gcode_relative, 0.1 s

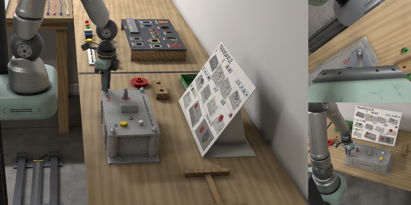R 321 -31 122, 0 0 -100, 45 89 0, 16. Camera 173 -1766 957, 17 87 -46, 99 -16 6

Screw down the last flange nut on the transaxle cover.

G91 G1 X0.0 Y0.0 Z0.0 A0.0 B0.0 C-12.7 S0.0
